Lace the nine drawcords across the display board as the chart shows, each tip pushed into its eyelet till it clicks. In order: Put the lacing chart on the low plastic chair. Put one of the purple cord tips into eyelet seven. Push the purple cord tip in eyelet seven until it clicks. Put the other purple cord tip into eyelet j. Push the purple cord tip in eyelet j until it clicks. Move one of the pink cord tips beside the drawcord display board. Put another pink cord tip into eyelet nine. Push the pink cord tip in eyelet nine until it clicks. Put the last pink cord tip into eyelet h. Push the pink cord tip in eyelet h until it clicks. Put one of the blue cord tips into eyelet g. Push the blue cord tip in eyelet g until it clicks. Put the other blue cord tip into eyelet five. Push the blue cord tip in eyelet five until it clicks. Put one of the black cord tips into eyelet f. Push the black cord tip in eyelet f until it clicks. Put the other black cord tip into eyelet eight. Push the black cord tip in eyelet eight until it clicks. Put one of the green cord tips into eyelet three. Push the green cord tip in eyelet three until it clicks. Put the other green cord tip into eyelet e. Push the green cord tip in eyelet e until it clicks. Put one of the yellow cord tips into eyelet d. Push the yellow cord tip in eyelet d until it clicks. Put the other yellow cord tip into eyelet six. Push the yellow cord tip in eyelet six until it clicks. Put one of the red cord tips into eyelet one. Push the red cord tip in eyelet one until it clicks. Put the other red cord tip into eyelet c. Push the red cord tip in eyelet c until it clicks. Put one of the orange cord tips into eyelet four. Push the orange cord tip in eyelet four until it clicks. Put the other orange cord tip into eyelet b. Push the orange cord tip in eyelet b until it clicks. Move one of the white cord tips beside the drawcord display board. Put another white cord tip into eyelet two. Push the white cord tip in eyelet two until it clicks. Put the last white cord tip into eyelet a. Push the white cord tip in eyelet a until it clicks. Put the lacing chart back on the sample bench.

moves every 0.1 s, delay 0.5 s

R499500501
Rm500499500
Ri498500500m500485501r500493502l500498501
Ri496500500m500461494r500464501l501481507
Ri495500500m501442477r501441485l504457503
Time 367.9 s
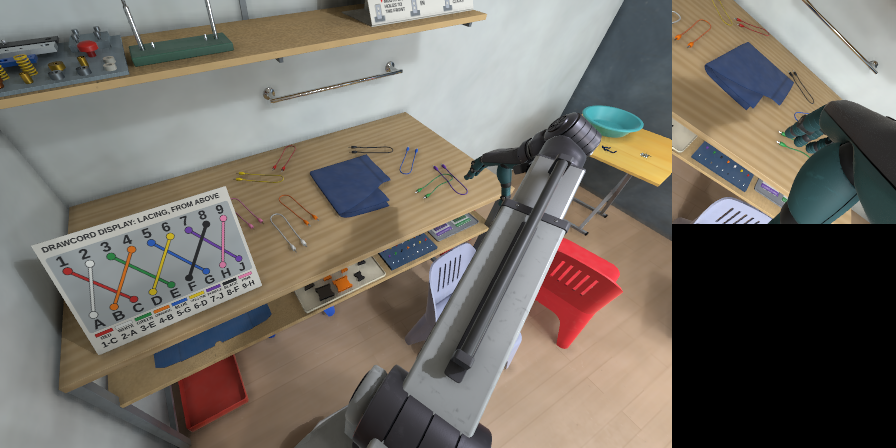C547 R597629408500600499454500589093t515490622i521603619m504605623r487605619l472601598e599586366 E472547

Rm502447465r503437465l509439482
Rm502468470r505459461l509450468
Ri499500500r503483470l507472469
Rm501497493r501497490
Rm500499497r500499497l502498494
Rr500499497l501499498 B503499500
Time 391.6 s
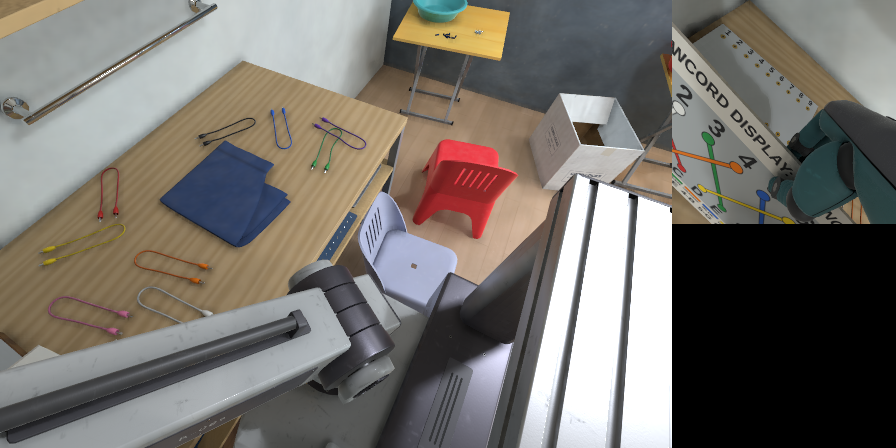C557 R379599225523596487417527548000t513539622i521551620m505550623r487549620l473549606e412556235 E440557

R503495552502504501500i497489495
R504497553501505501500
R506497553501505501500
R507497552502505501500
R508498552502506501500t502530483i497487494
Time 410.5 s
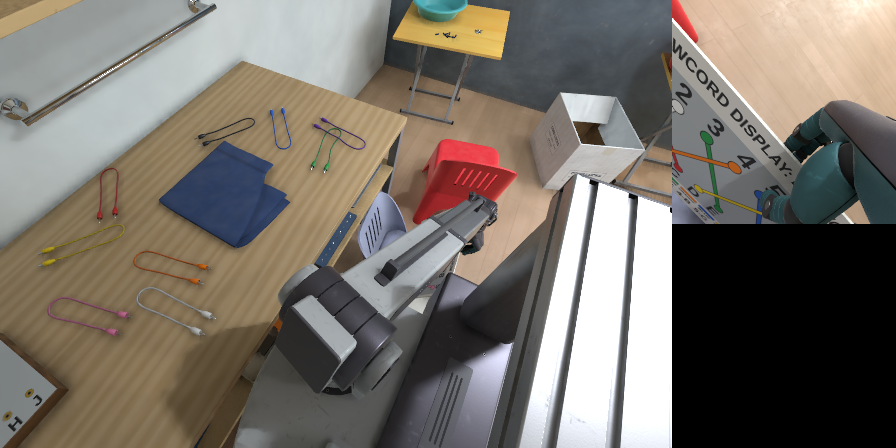C557 R606748388454588513585548479032t515524622i521571623m504571623r487572619l473573608e588679369 E440557

R512462494500498499500
R511454495501497498500
R506449497501495497500
R500448499501493496500
R490449504502490495500
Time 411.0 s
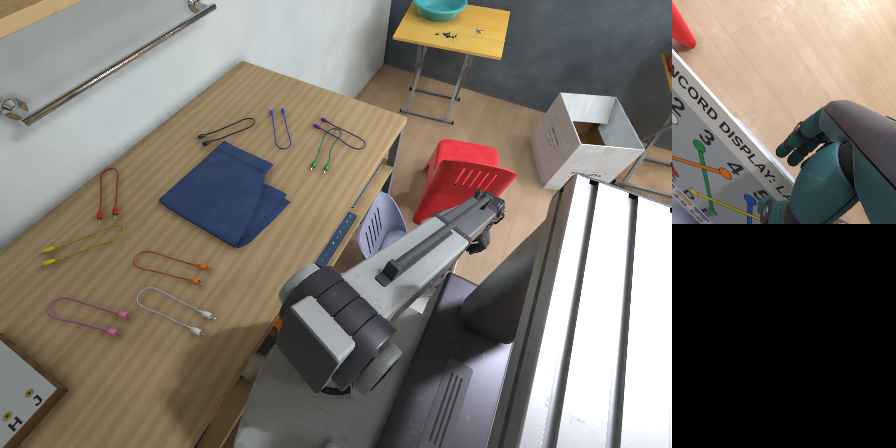C557 R610740387454588513585548479044t515518622i521577623m504577623r487578619l473579607e591672367 E440557

R482451509502488494500
R475455512503487493500
R470458513504486493500
R467461514504486494500
R466463515505486494500
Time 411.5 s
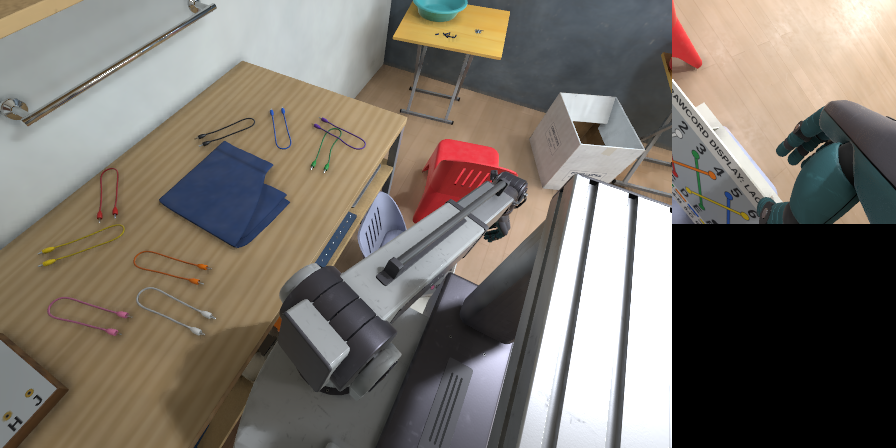C557 R612713386458590510590542490045t515517622i521577623m504578623r487578619l473579607e589649363 E440557

R466465515506486494500
R465465516506485494500
R463466516506485495500
R463467516506485495500
R463467517507485496500
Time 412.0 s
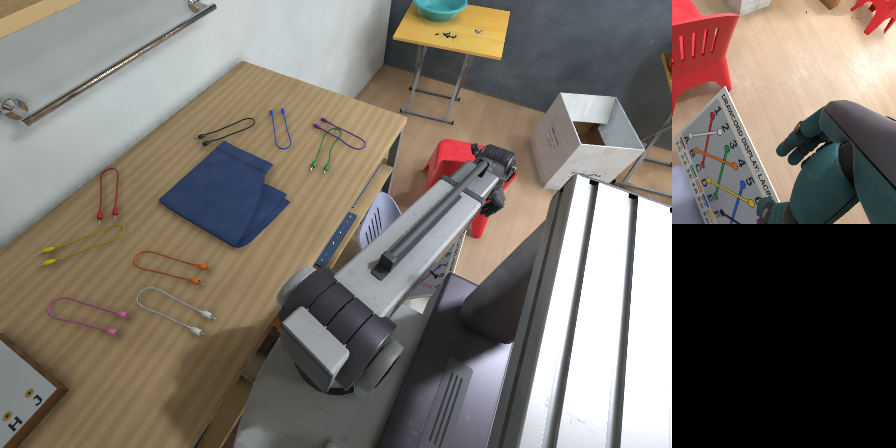C557 R597690392468595507594530516045t515517622i521577623m504578623r487578619l473579607e570631362 E440557

R471475514506488498500
R486489507503494499500
hold
hold
hold
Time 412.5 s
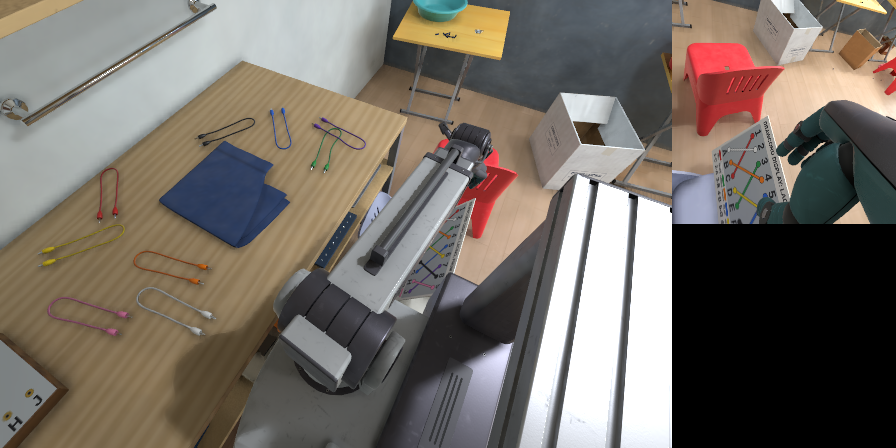C557 R578672401476597510588517545045t515517622i521577623m504578623r487578619l473579607e553618360 E440557

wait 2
Ri500502500
Rt500494502i499508500m500491497r500495499l500499500
Rt500484502i497517498m501479490r501482494l502487500
Rt500477501i495522496m502466475r502464479l506466491
Rt500479499i496518496m502468469r503461465l508459475
Rt500486498m502480475r503471466l507467466
Rr501489483l504485476
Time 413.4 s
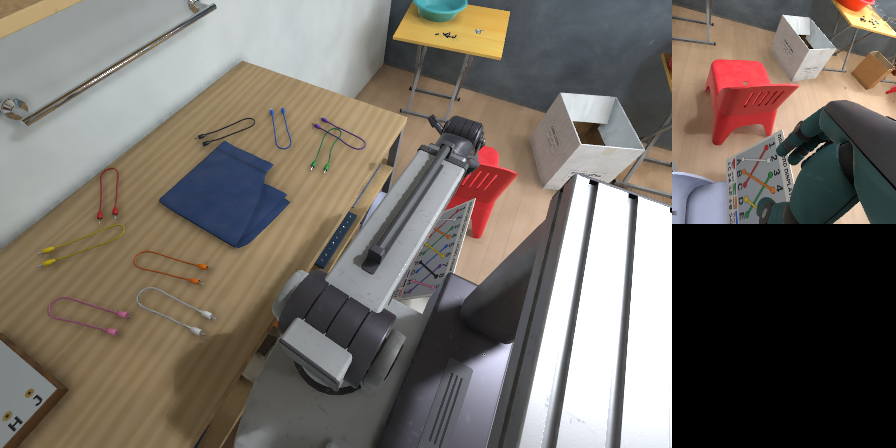C557 R575669403477597511585515550045t515517622i521578623m504577623r487578619l473579607e551617359 E440557

Rm500497494r501498496l502495485
R499499500i500501500r500499497l502499494
R499497500r501499497l502499496
R499491500r500499495l501500498e501492500
R499483500e501484500
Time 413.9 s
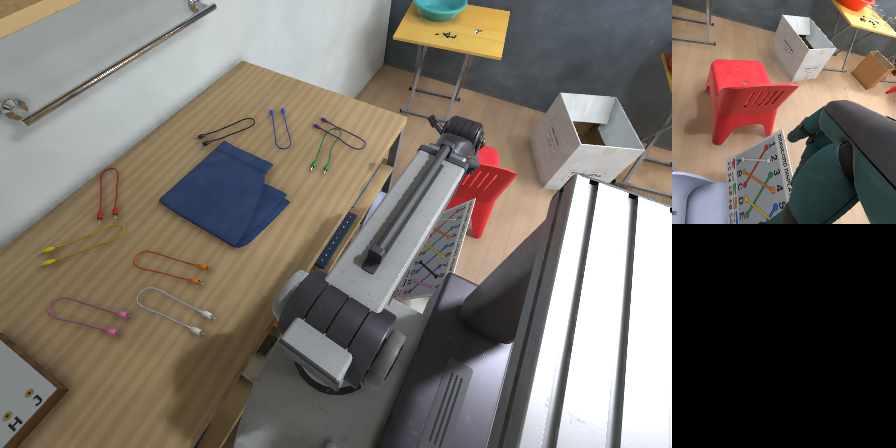C557 R575669403477597511585515550064t515491622i516602619m506538591r491533584l480535581e551617359 E440557

R499477500l500500499e501478500
R499476500e501477500
R499478501e501479500
R499481501e501482500
R499484500e501484499
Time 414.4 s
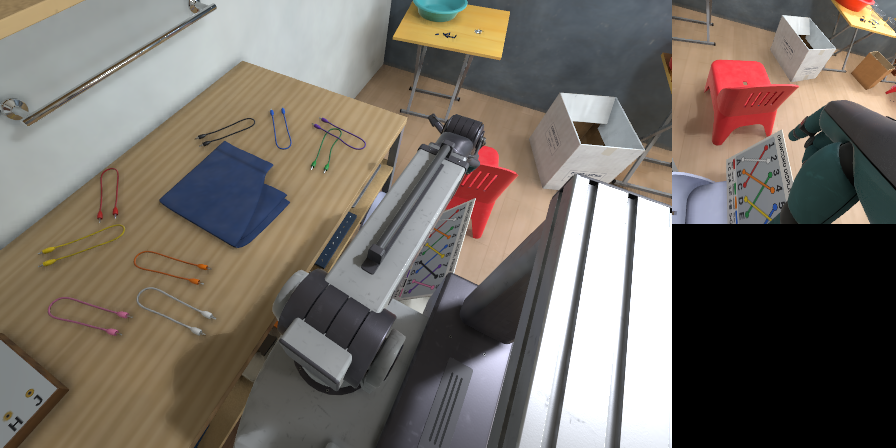C557 R575666403477597511585515550064t515490622i516603619m506536587r491532580l482532571e551613359 E440557

R499483500e501483499
R499485500e501484499
R499492500
hold
hold
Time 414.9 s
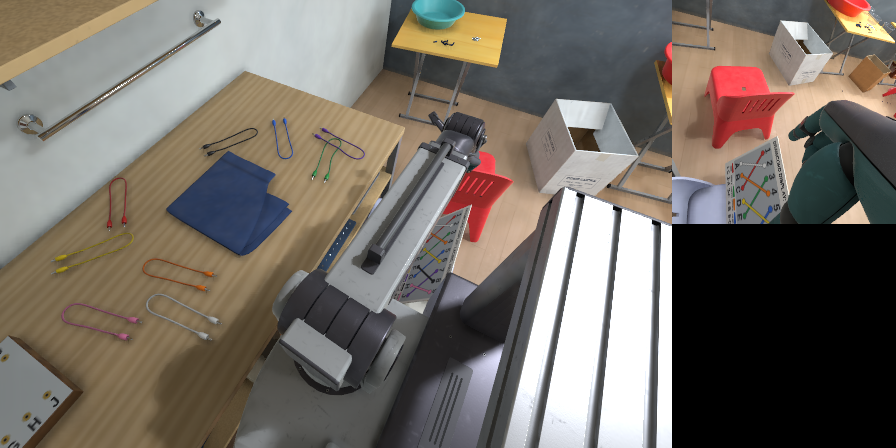C557 R578661407477597512586515548064t515490622i516603619m506536587r491532579l482532570e553608364 E440557

hold
hold
hold
E513499
E538497
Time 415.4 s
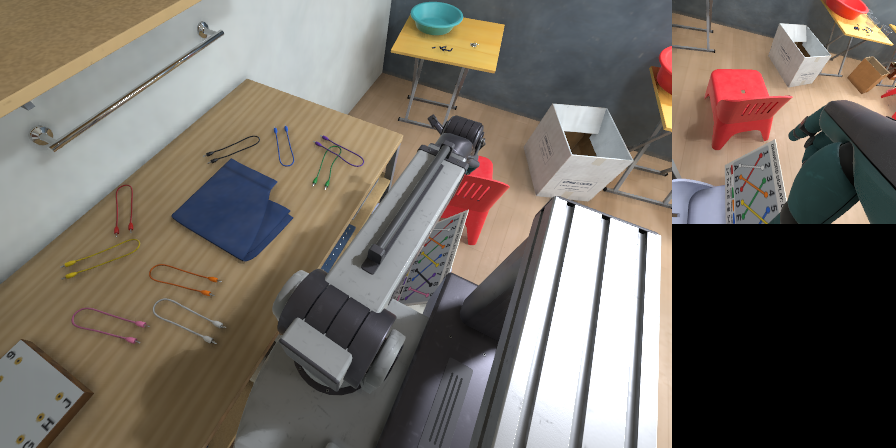C558 R576670403477597511586515550064t515490622i516603619m506536587r491532579l482532570e552618360 E440557

E572495
E603492
E625491
E635490
E630491
R499499501 E610492
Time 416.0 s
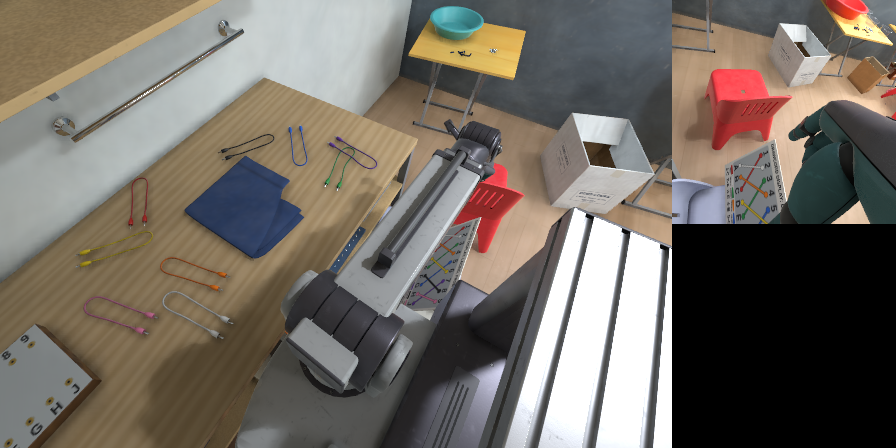C557 R586670401477597512588515545064t515490622i516603619m506536587r491532579l482532570e558617359 E448557

E579494
hold
hold
hold
hold
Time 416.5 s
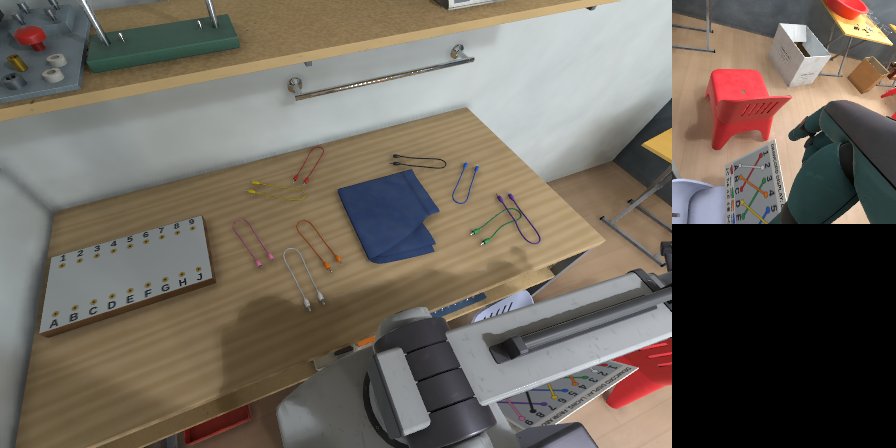C554 R667666315489597524597515483064t515490622i516603619m506536587r491532579l482532570e620613298 E487554

hold
hold
hold
R502499506501499499500t500503500i499498501
R505500513502499498500t500507500i499495502
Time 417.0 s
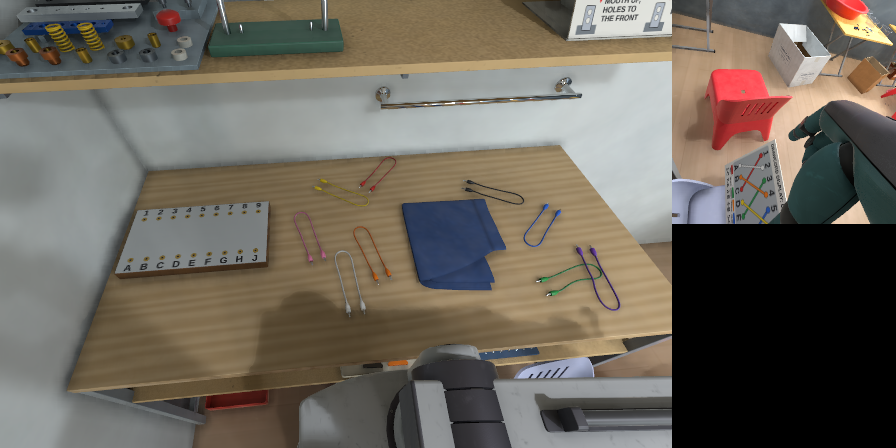C553 R687670263496597526589515457064t515490622i516603619m506536587r491532579l482532570e638617259 E495553

R505500522503498498500t500510500i499492502
R504500529504497497500t500511500i500490503
R503500538506496496500t500511500i500490502
R502501546508495495500t500511500i500492502
R501501552508495495500t500511500i500492501
R500501554509494495500t500508500i500492501
R497501554510494495500t500506500i500490501
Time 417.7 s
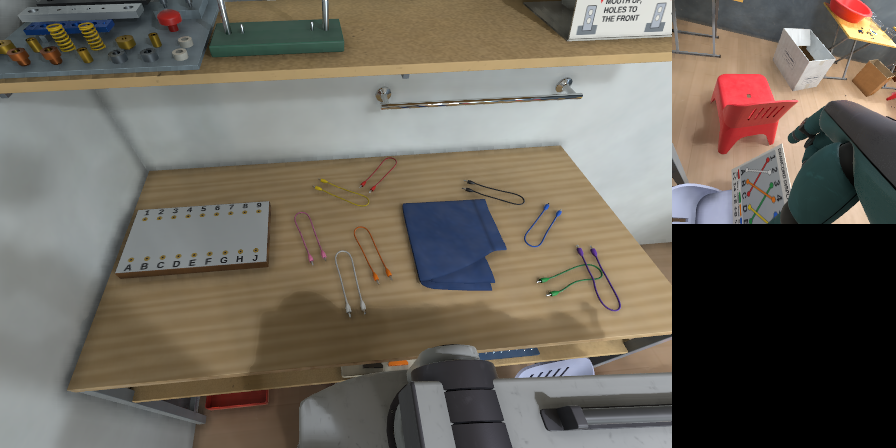C553 R690670270498596529590514460053t515498622i515597620m506536587r491532579l482532570e639618263 E495553

R495501554510494495500t500504500i500489500
R493500554510494495500t500504500i500488500
R490501553510494495500t500505500i500492500
R488501553510494496500t500506500i500493500
R486501552510494496500t500507500i500494500
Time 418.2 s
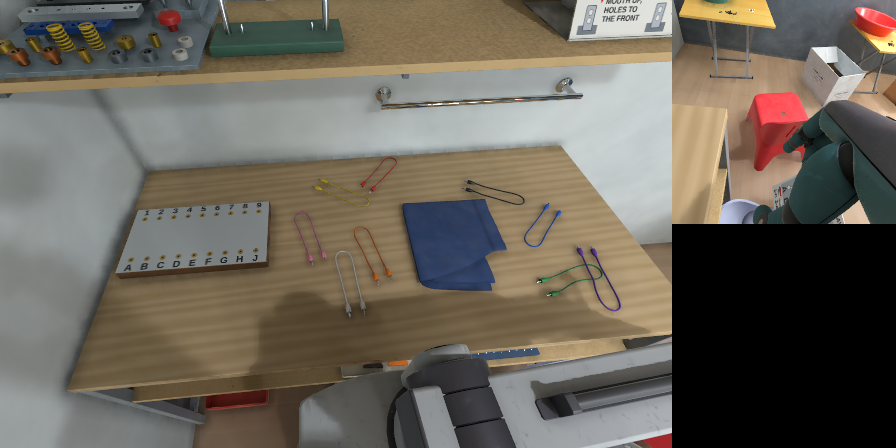C553 R691670296502591542595511471032t515513622i515584623m506536587r491532579l482532570e637622277 E495553

R484502551510493496500t500507500i500493499
R481503549510493497500t500508500
R478507545510494498500t500504500
R476512539509495498500t500505500
R481518528506496498500t500504500i500501501
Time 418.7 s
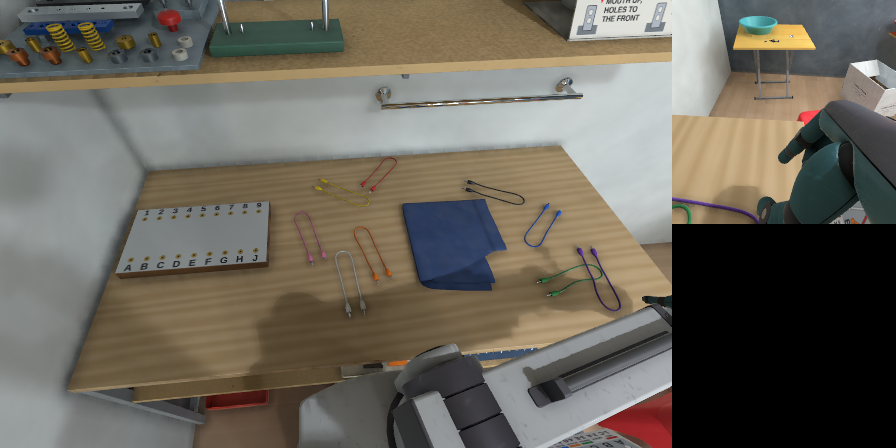C553 R686671326504582558598507483018t515520622i515570623m506536587r491532579l482532570e632628292 E495553

R487521518503498499500
R493519510
R497514507t500505499i500499500m500500499r500499499
R499507504t500500499m500501500
hold
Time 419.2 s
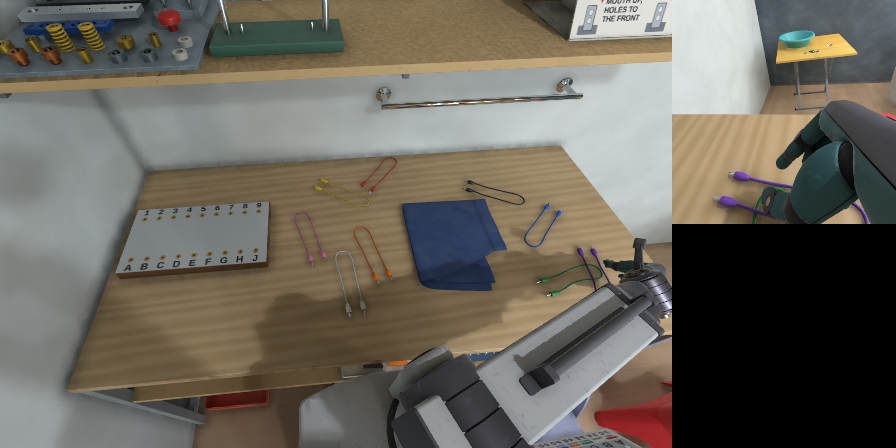C553 R675675350501571571600504495006t515528622i516564622m506536587r491532579l482532570e624637302 E495553

Rt500498500
hold
Rm500499500
hold
R500500501
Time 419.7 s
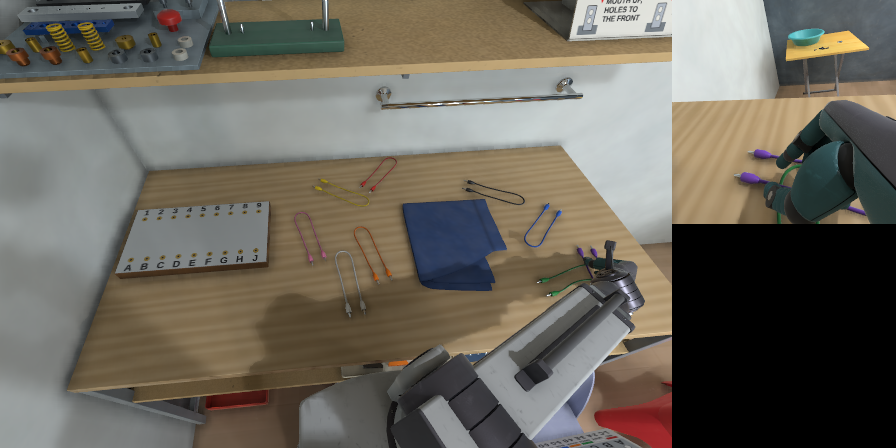C553 R672683354501570572600503496003t515532621i516564623m506537587r491531578l482532570e623642305 E495553

R500501500
hold
R500500501
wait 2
R501502507
R503505514501500500500
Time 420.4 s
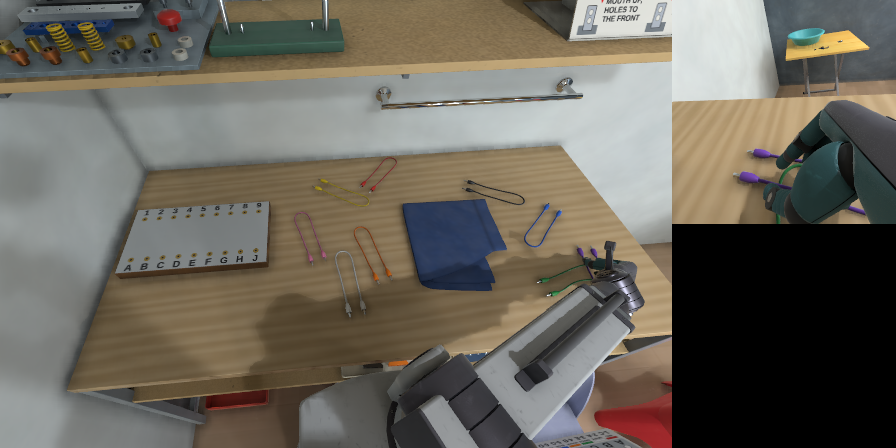C553 R673683354501570572600503496004t515531622i516564622m506536587r491531578l482532570e623643304 E495553

R504509520
R504512524
R504513521
R503512515
R501509509
R500506504
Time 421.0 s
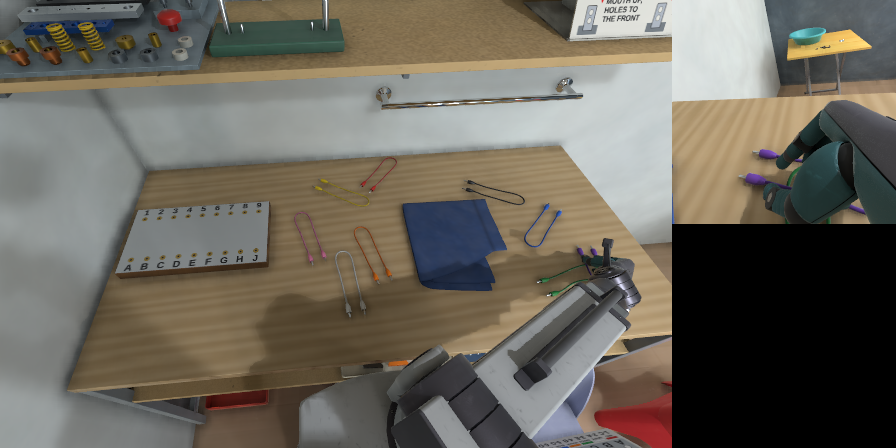C553 R674685359501569572600504496004t515531622i516564622m506536587r491531578l482532570e625645309 E495553

R499502502
R499500501
hold
hold
hold
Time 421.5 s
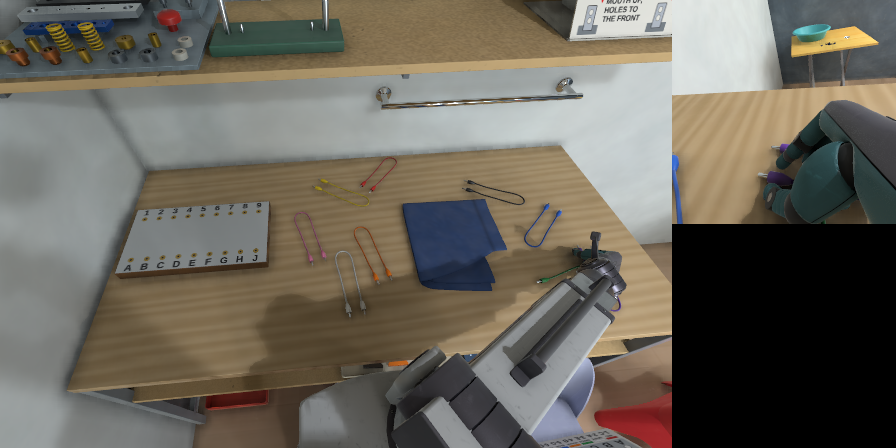C553 R675691366501569572600503496004t515531622i516564622m506536587r491531578l482532570e627650315 E495553

R500501501
R500502501
hold
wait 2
R499502501t499503500i500497499
Rt499504500i501495499
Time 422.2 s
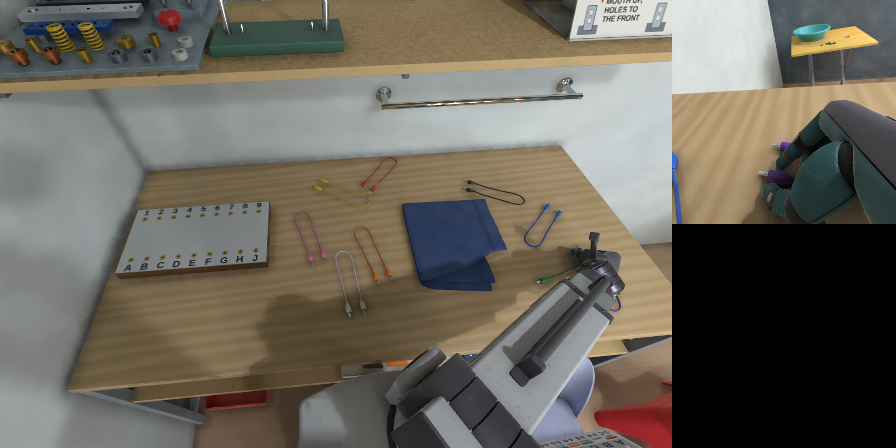C553 R675691366501569572600503496004t516531622i516564622m506536587r491531578l482532570e627650315 E495553

Ri500497499
R500501501t499505500i500502501
Rt498504500i499504501
Rt498504500
Rt498505500i499500500
Rt498505500i500496500
Rt498505499
Rt498501499i500499500
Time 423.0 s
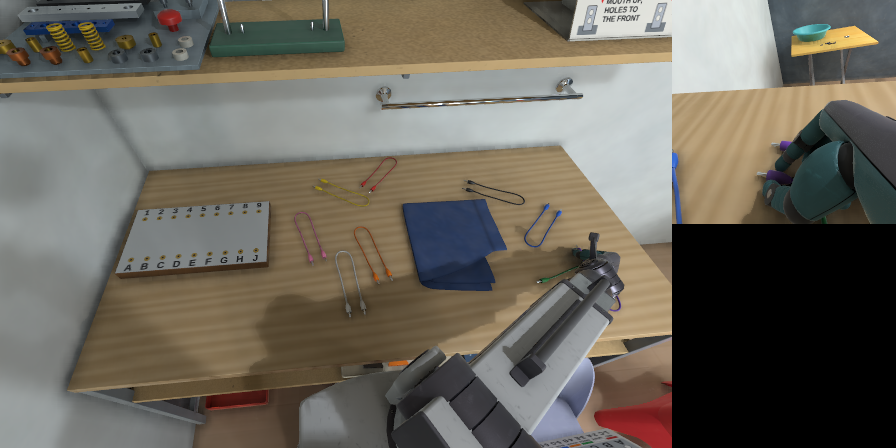C553 R675691366501569572600503496000t517535622i516562622m506536587r491531578l482532570e627650315 E495553

R500502502t499507497i501495499m500500499r500500498l501500500
Rt499510496i501492498m500498496r501499496l501499496
R500501501l502499496
Rm501498496r500499496
Rm501498496r500499496l502500496
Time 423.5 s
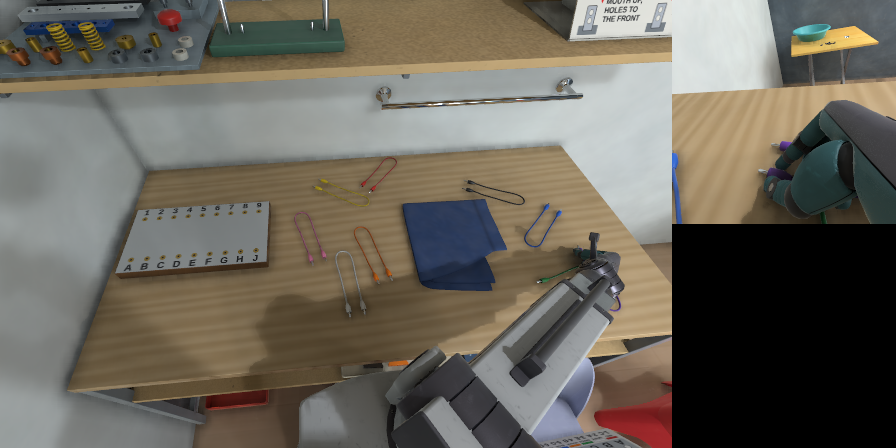C553 R675691366501569572600503496000t517538623i516561622m506536587r491531578l482532570e627650315 E495553

Rm501498496r500499496l501499496
Rm500498496r500499496
Rm500499496r500499496l500500497
Rm500499496r500499496
hold
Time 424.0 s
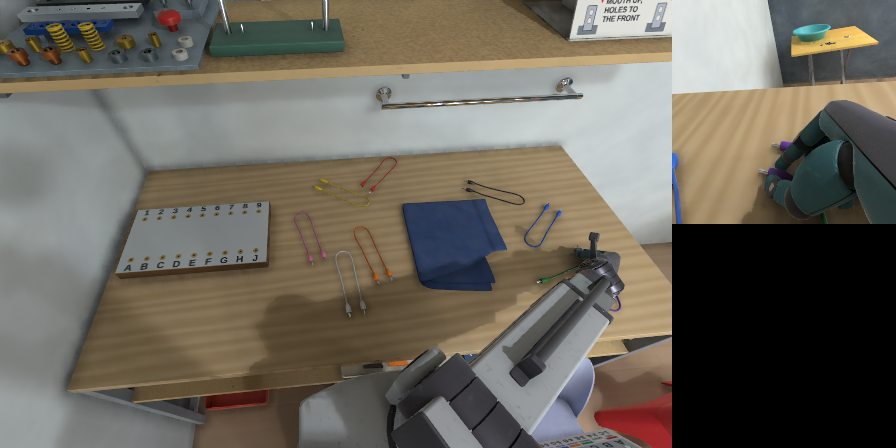C553 R675691366501569572600503496000t517539622i516561622m507533581r492530572l484531563e627650315 E495553

R500500501m500499496r500500496l501500498
hold
R500499501t499507498i501494499m500500497
R499498501t499505498i501496499m500501499l500500502
R499497501m500501501r500501500l500500503
R500494501m500501502r499501501l500501504
R500489501r499501501
R500483501500499500500
